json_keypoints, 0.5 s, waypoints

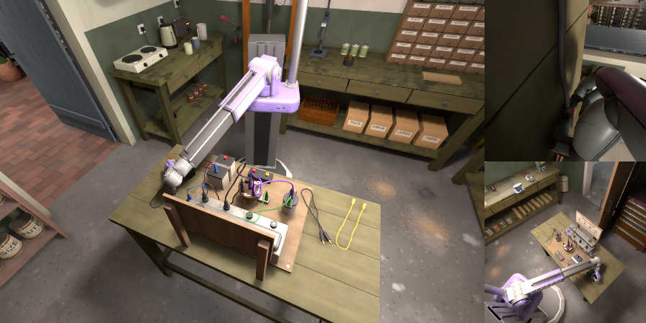R 512 -436 843, -77 23 -60, -29 -96 0, 0, tips 18 33 103, 19 60 103, 6 35 84, -8 30 75, -18 31 67. Base. Camera 1298 37 1762, -69 -10 -72, -12 99 -2
{"arm": {"points": [603.9, -464.0, 915.0, 514.9, -426.6, 843.0, 509.1, -445.8, 843.0], "thumb": [17.9, 33.3, 103.2], "index": [19.0, 59.7, 103.1], "middle": [6.5, 34.8, 84.1], "ring": [-8.2, 30.2, 75.5], "little": [-17.6, 31.2, 67.2]}, "base": [0.0, 0.0, 0.000]}

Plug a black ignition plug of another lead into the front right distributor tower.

{"arm": {"points": [605.3, -464.5, 941.7, 516.3, -427.1, 869.7, 510.5, -446.3, 869.7], "thumb": [17.9, 36.1, 102.2], "index": [18.9, 56.8, 102.3], "middle": [6.5, 32.1, 76.4], "ring": [-8.0, 28.4, 68.5], "little": [-16.2, 30.4, 59.7]}, "base": [0.0, -0.2, 0.000]}
